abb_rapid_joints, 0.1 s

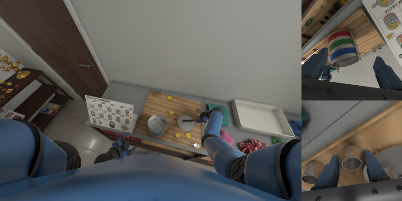R joints 33 22 54 14 -76 -92, 505 -428 40, 14 20 -97, -82 57 0, 52. L joints 9 -59 144 31 -53 -84, 233 147 241, 59 -32 -74, 76 52 38, 94. Torso joints 827. Base. Camera 100 5 940, 55 4 -84, 7 -100 0
T_ROB_R: MoveAbsJ [33.1,22.3,53.8,14.4,-76.2,-92.1], vmax, fine, tool0;
T_ROB_R: g_MoveTo 51.8;
T_ROB_L: MoveAbsJ [8.8,-58.8,143.8,30.6,-53.3,-83.7], vmax, fine, tool0;
T_ROB_L: g_MoveTo 94.0;
Set_torso [826.7];
Set_base [0.0,0.0,0.0];

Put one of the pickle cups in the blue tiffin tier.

T_ROB_R: g_MoveTo 11.8;
